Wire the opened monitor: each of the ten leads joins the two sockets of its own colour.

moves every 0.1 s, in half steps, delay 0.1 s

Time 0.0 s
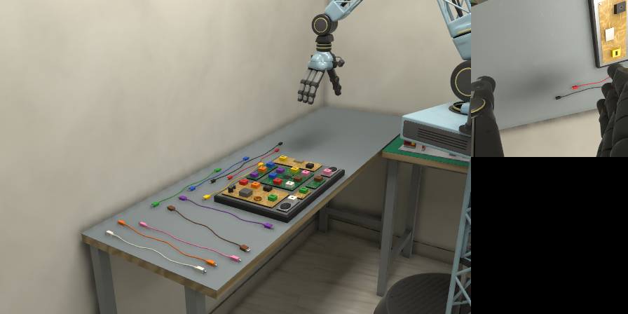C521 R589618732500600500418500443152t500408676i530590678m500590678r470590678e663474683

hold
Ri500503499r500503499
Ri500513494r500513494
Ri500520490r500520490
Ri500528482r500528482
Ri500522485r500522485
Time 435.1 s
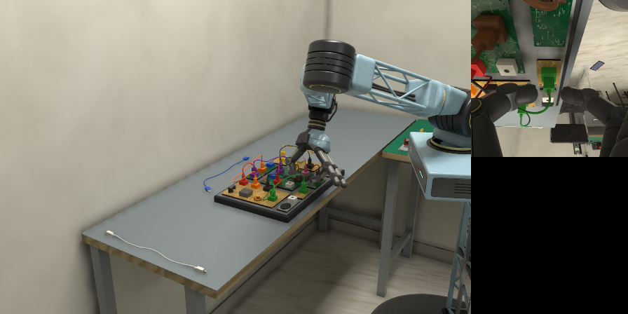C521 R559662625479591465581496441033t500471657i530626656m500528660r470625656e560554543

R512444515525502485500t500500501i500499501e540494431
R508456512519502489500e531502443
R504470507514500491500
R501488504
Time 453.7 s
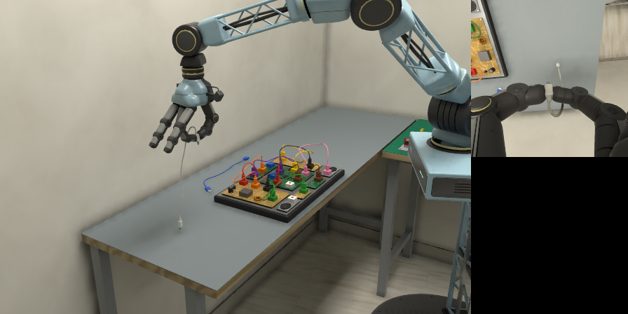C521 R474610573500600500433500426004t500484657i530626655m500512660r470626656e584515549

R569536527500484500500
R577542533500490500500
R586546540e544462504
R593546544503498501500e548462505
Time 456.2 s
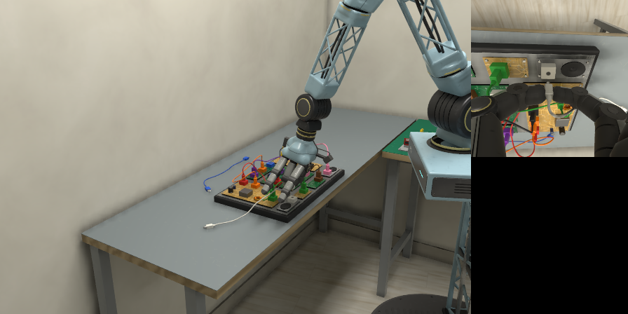C521 R545663606480598507443494418004t500484657i530626655m500512660r470626656e604492577

R503518503
R504520505
R504518505
R501516504
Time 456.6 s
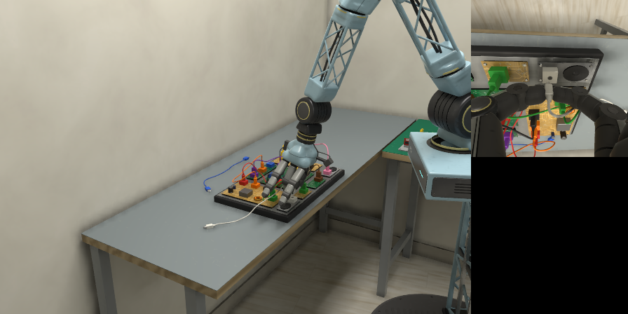C521 R546667607480598507443494418004t500484657i530626655m500512660r470626656e600493582

R501512502498500501500
R500508500
hold
hold
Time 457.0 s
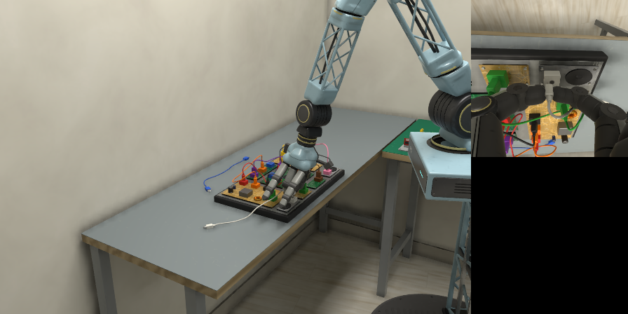C521 R546669607480598506443493418004t500484657i530626655m500512659r470626656e599493586

R499500498
R499498496
R496498493
R494498494
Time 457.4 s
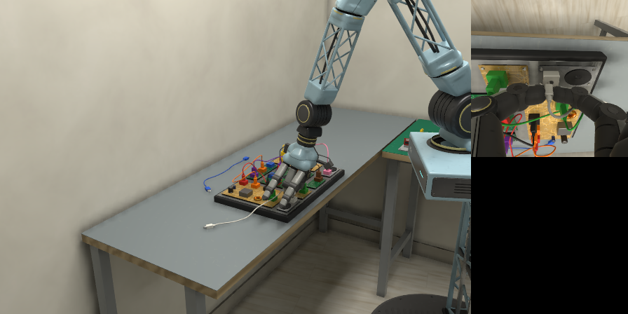C521 R546669607480598506443493418004t500484657i530626655m500512660r470626656e600493585

R496502495
R499506498
R500512500
R498518501
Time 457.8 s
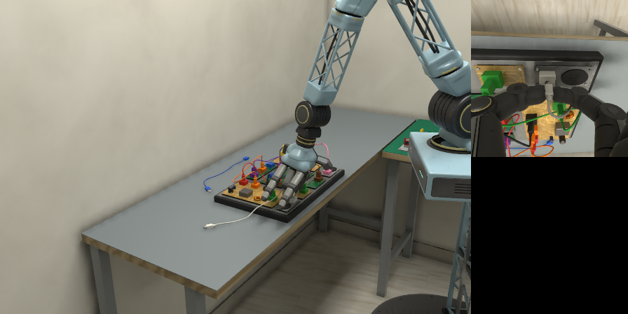C521 R545669606480598506443493418004t500484657i530626655m500512659r470626656e599494585

R497522499
R497522499
R497518499
hold
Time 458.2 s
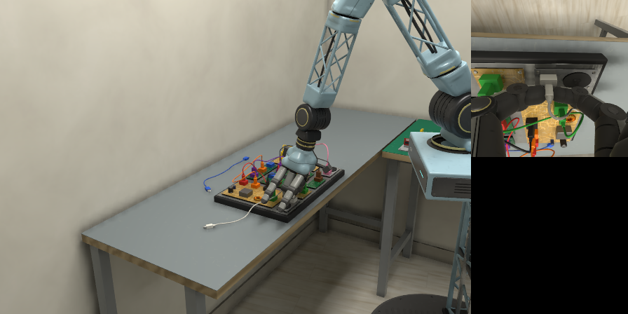C521 R545671606480598506443494418004t500484657i530626655m500512659r470626656e597495587

hold
R497508499t500507497i500499501m500479488r500499501
R497504499t500495502m500507501
R497502499t500490502m500513501
